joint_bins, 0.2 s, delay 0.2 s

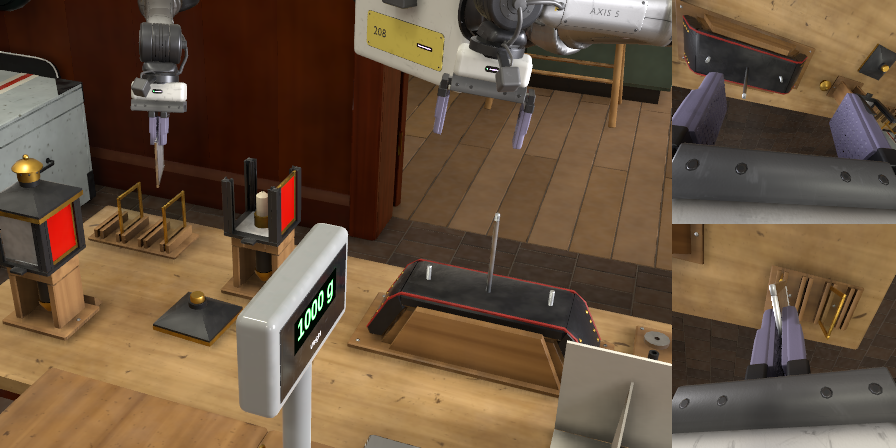R joints 76 52 -87 113 -107 67 9, 512 -200 1037, 23 24 -94, 79 -61 5, 3. L joints 0 100 15 120 102 -90 -109, 384 455 1243, 15 -1 -99, 63 -77 10, 94. Torso joints 431. Base. Camera 1217 1155 1681, -56 -67 -48, -77 63 2

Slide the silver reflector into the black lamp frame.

142 116 127 125 145 138 107 0 128 130 129 127 130 128 128 255 125 128 128 128
